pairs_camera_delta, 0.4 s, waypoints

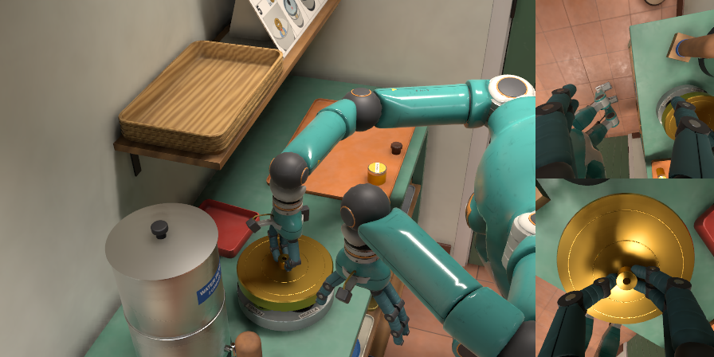R 37 171 1384, -1 79 61, -36 -57 74, 16, tips 0 -16 144, 12 17 146, -12 17 146. L 156 229 1103, 6 79 61, -84 -30 46, 126, tips 0 75 145, 12 -74 147, -12 -74 147. Camera 1087, -6 -79 -61

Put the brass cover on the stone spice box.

R: position x=+0 y=+7 z=+6 rotation rx=+0.0 ry=-0.1 rz=+0.0 grip=-15 thumb thumb_x=+0 thumb_y=+22 thumb_z=-11 index index_x=+0 index_y=-17 index_z=-7 middle middle_x=+0 middle_y=-17 middle_z=-7 | L: position x=+0 y=+0 z=+0
